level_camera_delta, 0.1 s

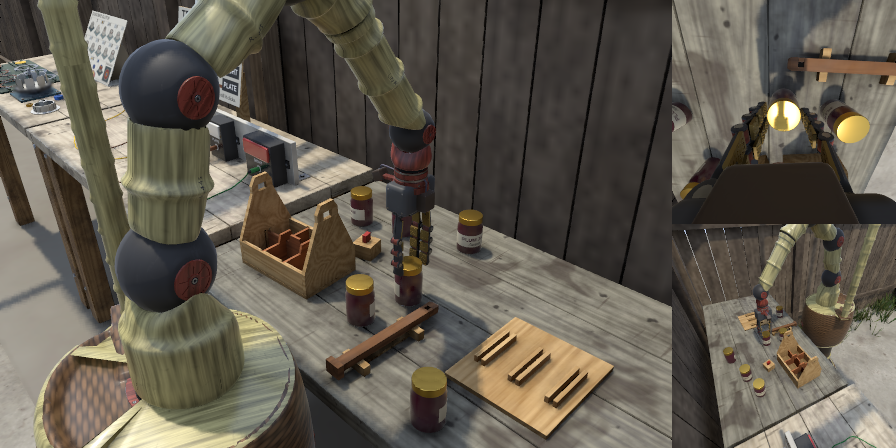R 117 667 1038, -1 100 0, -71 -1 -71, 54. Camera 767, -2 49 87, 100 5 0

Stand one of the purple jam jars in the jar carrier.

R500501501500500500460
